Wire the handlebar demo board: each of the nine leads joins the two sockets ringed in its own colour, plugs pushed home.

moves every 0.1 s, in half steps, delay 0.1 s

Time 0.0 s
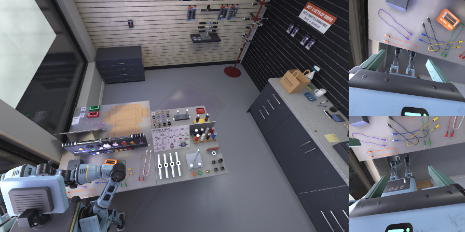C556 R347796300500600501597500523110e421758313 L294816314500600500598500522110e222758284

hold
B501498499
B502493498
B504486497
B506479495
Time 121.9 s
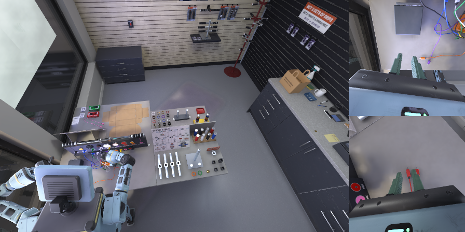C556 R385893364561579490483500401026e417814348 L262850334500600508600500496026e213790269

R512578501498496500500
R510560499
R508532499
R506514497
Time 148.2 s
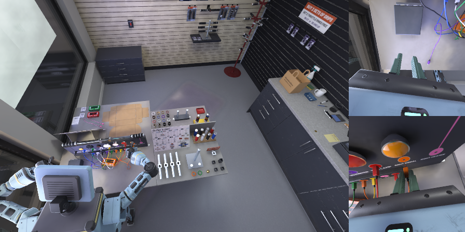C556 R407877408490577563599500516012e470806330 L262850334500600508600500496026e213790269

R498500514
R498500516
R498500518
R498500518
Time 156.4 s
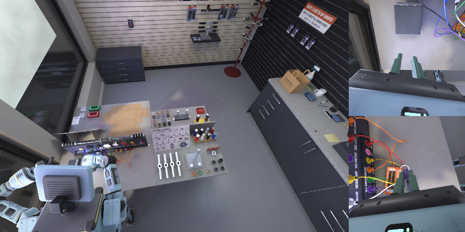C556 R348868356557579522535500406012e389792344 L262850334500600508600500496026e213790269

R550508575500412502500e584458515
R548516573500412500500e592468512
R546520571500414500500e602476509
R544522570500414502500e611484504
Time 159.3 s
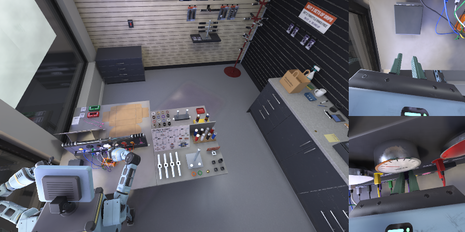C556 R364877406490578562599500516012e431796347 L262850334500600508600500496026e213790269

R500502516
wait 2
R499502524
R497502532
hold
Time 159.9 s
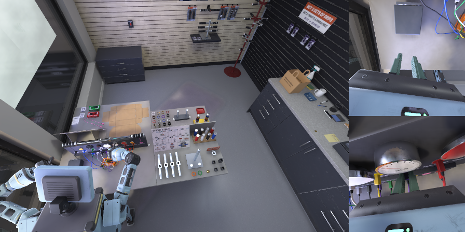C556 R363877407490578562599500516012e431796347 L262850334500600509600500496026e213790269

hold
hold
R500502518 L505492512502502500503
R503500510504500502514 L514482517506502499509
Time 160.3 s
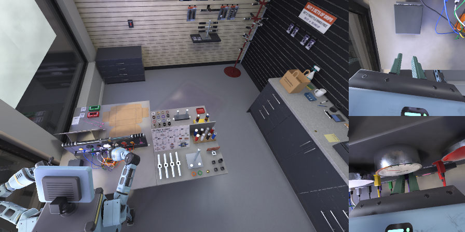C556 R363877407490578562599500516012e431796347 L262850334500600509600500496026e213789269

L522470522510504499500
R502500504 L529462523514504498505
R502486486 L533456523516504498500
R507466469500500500504 L531456523516506498506
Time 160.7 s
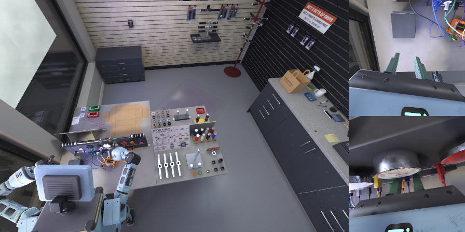C556 R364877408489577563599501516026e432796347 L267843338501599517600500493040e214787271

R521442453500502500500 L531456523514506498500
R542434443502506500512 L531458523514504498506
R575440450502510500500e571454468 L533458525516504498500
R602452459502514500513e590460456 L533458525516506498505e513476511
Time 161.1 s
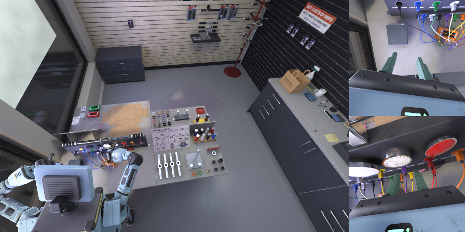C556 R370865398491576564599501514042e444786342 L274833343503596528599500489052e216783274

R617458465502516500500e603484447 L533456523514506498500
R621462469502518500513e612508438 L533456523514504498506
R624464471502518500500 L533456523514504498500
R621464469502518500512 L531458523514506497505
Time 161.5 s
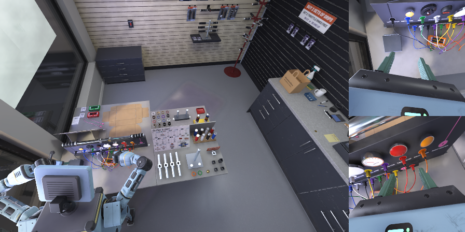C556 R399855390500575566600501500068e467786329 L281823349506592539599500485063e219778277

R621460469504518500500 L531454523516506496500
R619462469504518498510e588534406 L531456523516504498506
R621460469504518498500e580540399 L533456523516504498500
R621460469502518498508 L533456523514506497506
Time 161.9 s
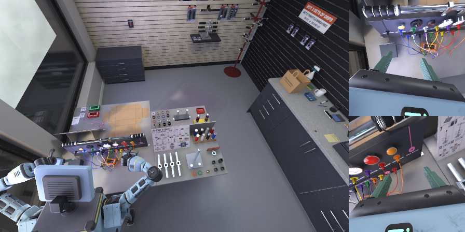C556 R422847384508573567599500489091e487792309 L287814353508588547598500482074e222775280

R617456467504518500500 L531454523516506496500
R617458465502518500506 L531458523514504497505
R617454465504520498500 L533456523514504497500
R617452465504520498504 L533454525516506496506
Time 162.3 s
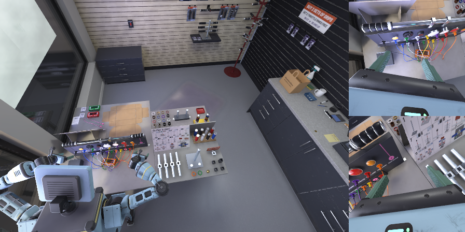C556 R448838377516572567597501476105e497802286 L294805358513582556598500478085e225771283

R615450463504520498500 L531456523516506496500
R615448463504520498500e505554431 L533456523516504496505e515482510
R613446462504520498500e500550444 L533456523514504497500e517478510
R612444460502520498500e499532450 L533456523514506497506e517482510
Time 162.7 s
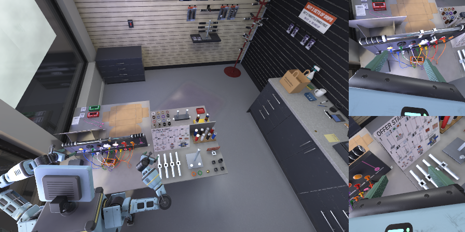C556 R475826368528570566592500460109e499814270 L302794364517574565597500474096e229767286

R612442458502522498500 L533454523516506496500
R610442456504522498500 L530456521515504494506
R607442452504522498500 L530454521513504495500
R605442446504524496500 L530456521514504497500
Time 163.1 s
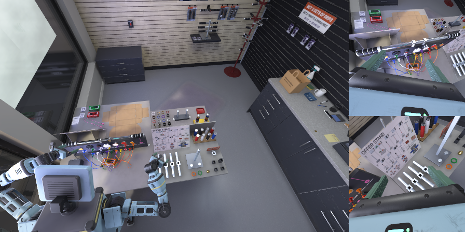C556 R496815359537568563586501448109e499817262 L308786368522567571596500471108e232765289

R602440441504528496500 L526464517512504497500
R600440435504530496500 L519474512508504497500
R593442426504532496500e500492478 L509486507
R585444414503534494500e499490472 L502496504502500500500
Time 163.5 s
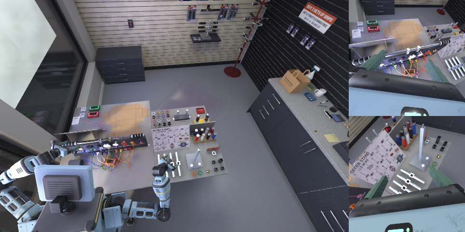C556 R518802346551566556574500432109e498817258 L313779371525561575595500468108e235763291

R576444403503538494500e498484464 L500500500e500500500
R566448400505538493500e497472452 Le498498496
R551458416503532494500e495466450
R536468438501524494500e493466456
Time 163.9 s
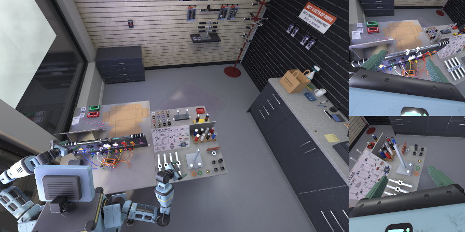C556 R534791326566562542553500415109e498812248 L313778371525561575595500468108e235762290

R519484468500514496500e495478474
Re499494494
hold
hold
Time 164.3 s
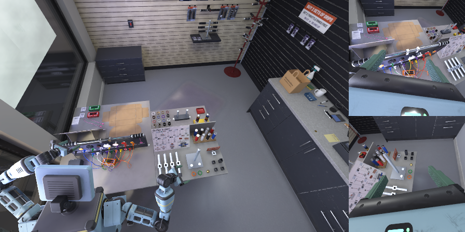C556 R537788320571561536546500411109e497809245 L313778371525561575595500468108e235762290

hold
hold
R478498520500494502500e502486500 L492504497498496500500
R452500543500488502500e503474512 L485510492496490500500
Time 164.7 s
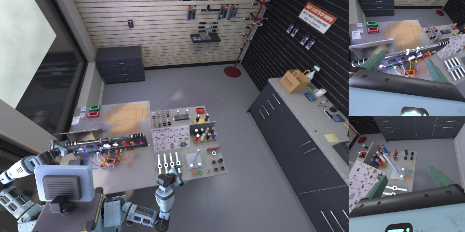C556 R537788320571561536546500411109e497808245 L313779371525561575595500469108e235762290

R427500568498482504500e507466525 L477514488494484501500
R411504584496478504500e509466547 L470522487492480503500
R401500589497476506500e511472567 L470514485492480503500
R399504587497476506500e511486579 L470522483490478501500
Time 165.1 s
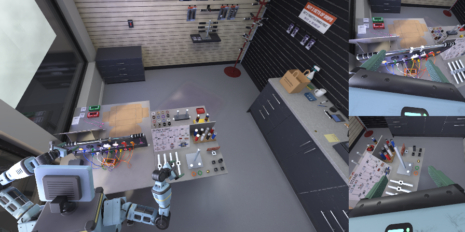C556 R520788335563563545558500418109e499802255 L308782368515565575598500480108e234762288

R396502584496476504500 L470520483492478501500
R394502578496476504500 L470522483492478501500
R389502572496476504500 L470520483490478501500
R386502567496476504500 L470520483490478501500
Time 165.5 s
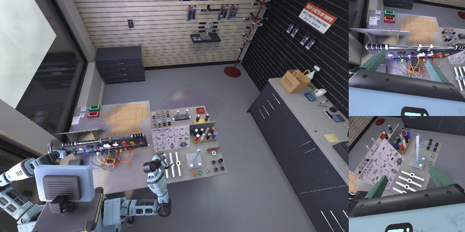C556 R498788353552567553571500430109e499799273 L302786365503569572600500497108e233761287

R384504559496478504500 L470520483492480499500
R379504553496478504500 L470520483492480499500
R376502546496478502500e476486593 L476516486492482501500
R376502540496478502500e469482588 L485512490494488501500
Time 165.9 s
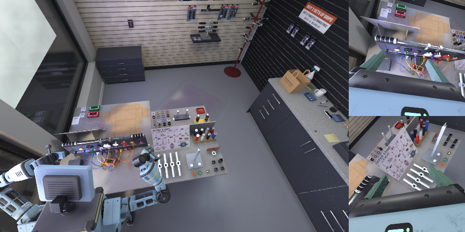C556 R472789365541570559582500443109e495797294 L295790361492574567599500512108e233761286

R373504532496478502500e463474582 L493506495
R370506526496478502500e460472577 L496504498
R371502518498480502500e455466571
R371504512496482502500e449458568
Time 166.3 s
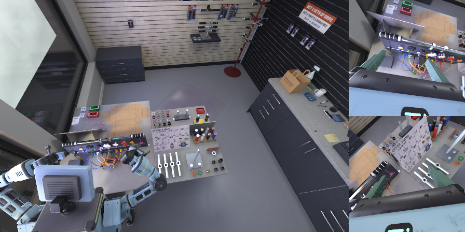C556 R441790371529572563591500458109e486790310 L294791360490575565599500516108e233761286

R370504506496482502500e448444558 L500500500500498500500
R370502504498480502500e444430542 Le502496500
R369506502496480502500e437422535
R369504502496482502500e431420532
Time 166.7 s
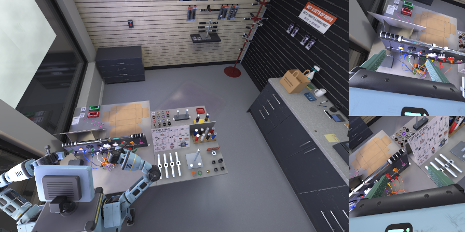C556 R416790372521573565595500469109e473776321 L294792360489575565599500517108e233760286

R369502502496482502500e419434537
R373504502496482502500e416458543
R396504501498484502500e430478538
R426500502500488502500
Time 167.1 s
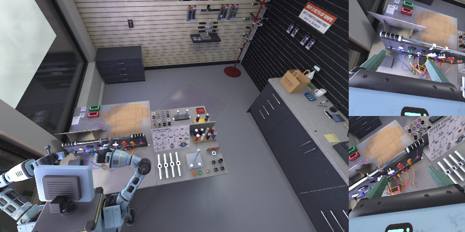C556 R386791372512575565598500483109e456766329 L293792360489575565599500517108e233760286

R462500502
hold
R500500500 L502500500
hold
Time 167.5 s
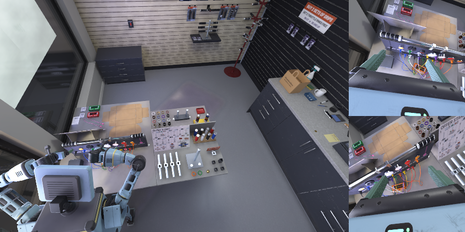C556 R381791372510575566599500485109e452765331 L294791360489575565599500517108e233760286

hold
hold
B500499500
B499498500
R502500500 B499496500
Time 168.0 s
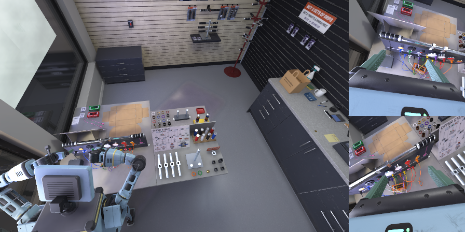C556 R382791372510575566599500485109e452765331 L294792360489575565599500517108e233760286

B499495500
B500494500
B499494500
B499492500
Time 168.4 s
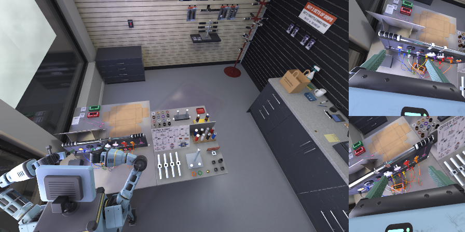C556 R384791372510575566599500485109e455765331 L296792360489575565599500516108e236760286

B499491500
B499490500
B498489500
B498488500
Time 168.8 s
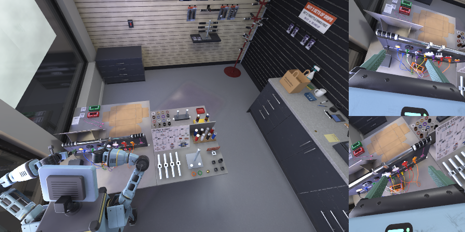C556 R389791372510575566599500485109e459765331 L301792360489575565599500516108e240760286

B498488500
B498487500
B498485500
B498484500
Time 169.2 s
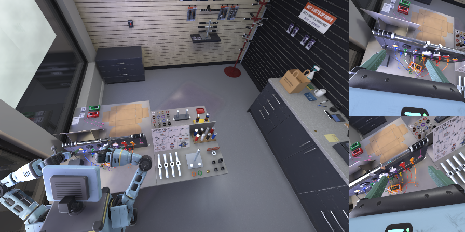C556 R395791372510575566599500485109e465765331 L307792360489575565599500517108e246760286

B498483500
B498482500
B498481500
B497481500
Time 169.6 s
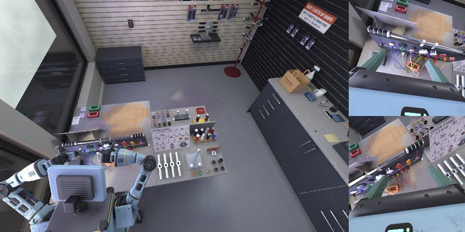C556 R402791373510575566599500485109e473765331 L314792361489575565599500517108e253760286

B497480500
B497478500
B497477500
B497477500
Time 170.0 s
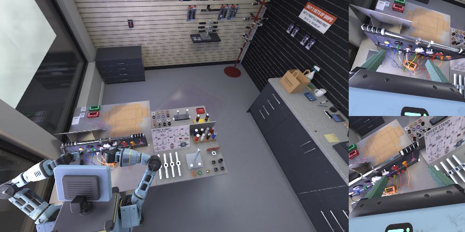C556 R411791373510575566599500485109e482765331 L323792361489575565599500517108e263760286

B497476500
B496475500
B496474500
B496474499
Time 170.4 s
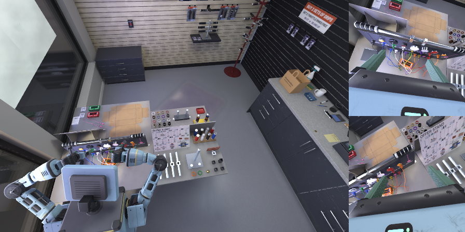C556 R422791373510575566599500485109e493765332 L334792361489575565599500517108e274760287

B496473499
B496472500
B497471500
B496470500
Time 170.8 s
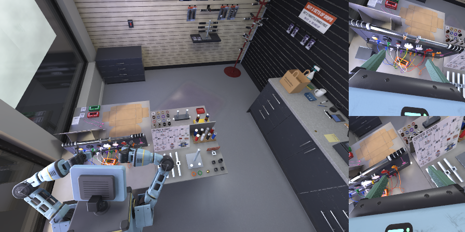C556 R436791373510575566599500485109e505765332 L348791362489575565599500516108e286760287

B496469500
B496469500
B496468500
B495467500
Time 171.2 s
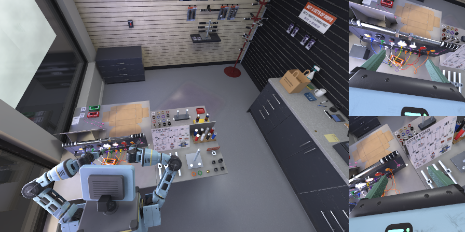C556 R448791374510575566599500485109e519765332 L360791362489575565599500516108e299760288

B495467500
B495466500
B495465500
B495465500
